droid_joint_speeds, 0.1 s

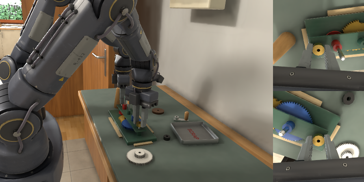R joints -3 35 22 104 -38 57 -158, 437 -97 962, 0 0 -100, 42 -91 0, 24. L joints -51 44 -51 102 17 50 161, 453 121 962, 0 0 -100, -28 -96 0, 23. Torso joints 544. Base. Camera 106 -772 1330, 40 86 -32, 91 -40 5

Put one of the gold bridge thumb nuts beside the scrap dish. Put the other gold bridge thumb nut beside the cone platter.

[0.01, -0.11, 0.06, -0.02, 0.09, 0.10, -0.08, 0.84, -0.41, -0.02, -0.54, -0.12, 0.22, 0.43, -0.18, 0.84, -0.004, 0.000, 0.000, 0.00]
